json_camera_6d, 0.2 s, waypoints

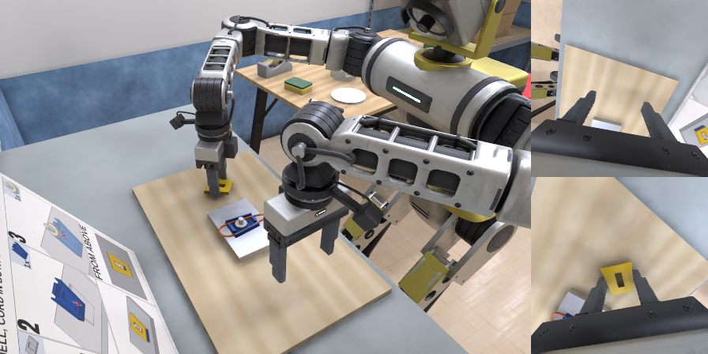R -103 12 860, 0 80 60, 19 -59 79, 46. L 56 118 572, 1 80 60, -82 35 -46, 80. Base. Camera 555, -1 -80 -60
{"right": {"position": [-0.103, 0.012, 0.860], "rotation": [-0.982, -0.108, 0.152, 0.187, -0.587, 0.788], "gripper": 0.046}, "left": {"position": [0.056, 0.118, 0.572], "rotation": [0.576, 0.484, -0.659, -0.818, 0.346, -0.460], "gripper": 0.080}, "base": [0.000, 0.000, 0.000]}

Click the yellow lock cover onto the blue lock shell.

{"right": {"position": [-0.100, -0.004, 0.837], "rotation": [-0.990, -0.080, 0.114, 0.139, -0.590, 0.795], "gripper": 0.036}, "left": {"position": [0.056, 0.118, 0.572], "rotation": [0.576, 0.484, -0.659, -0.818, 0.346, -0.460], "gripper": 0.080}, "base": [0.000, 0.000, 0.000]}
